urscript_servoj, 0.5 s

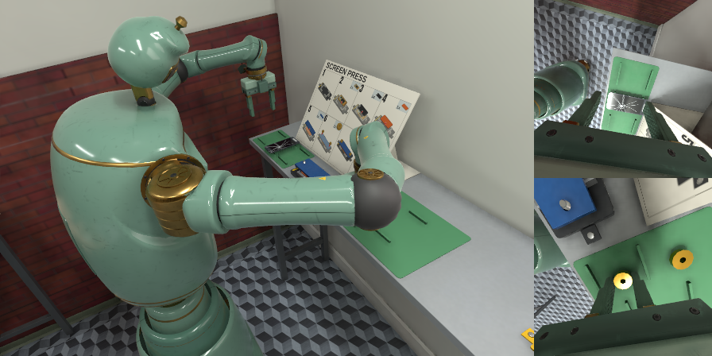R joints 104 41 -103 97 -117 93 -53, 528 -206 24, 0 1 -100, 99 -16 0, 29. L joints 105 61 -84 104 136 -122 -5, 499 326 137, 0 0 -100, 100 -1 0, 71. Torso joints 249. Base. Camera 54 -760 646, 30 77 -57, 89 -44 -13
servoj([1.8103, 0.7210, -1.7922, 1.6996, -2.0471, 1.6275, -0.9279]) # right
rq_move(187) # right
servoj([1.8327, 1.0586, -1.4597, 1.8066, 2.3692, -2.1326, -0.0941]) # left
rq_move(91) # left
set_torso([0.249])
set_base([0.000, 0.000, 0.0000])

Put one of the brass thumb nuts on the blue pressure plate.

servoj([1.8580, 0.7074, -1.7900, 1.7085, -2.0325, 1.6695, -0.9636]) # right
rq_move(212) # right
servoj([1.8320, 1.0594, -1.4594, 1.8063, 2.3688, -2.1321, -0.0954]) # left
set_base([0.000, 0.000, 0.0004])
